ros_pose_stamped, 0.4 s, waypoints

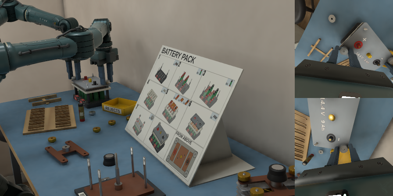R 534 45 97, 0 0 -100, 92 40 0, 31. L 453 193 98, 0 0 -100, 48 -88 0, 31. Base. Camera -33 -1374 485, 44 85 -29, 88 -48 -5
right_pose: {position: {x: 0.5342, y: 0.0449, z: 0.0974}, orientation: {x: 0.549, y: 0.836, z: 0.000, w: 0.002}}
right_gripper: {position: 0.0308}
left_pose: {position: {x: 0.4533, y: 0.1928, z: 0.0979}, orientation: {x: -0.969, y: -0.247, z: -0.002, w: 0.002}}
left_gripper: {position: 0.0306}
base: {forward: 0.0000, left: 0.0000, turn_left: 0.000}

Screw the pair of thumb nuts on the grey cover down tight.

right_pose: {position: {x: 0.5344, y: 0.0450, z: 0.0977}, orientation: {x: 0.084, y: 0.996, z: -0.002, w: -0.001}}
left_pose: {position: {x: 0.4535, y: 0.1927, z: 0.0974}, orientation: {x: -0.734, y: -0.679, z: -0.001, w: 0.000}}
base: {forward: -0.0001, left: 0.0000, turn_left: 0.000}
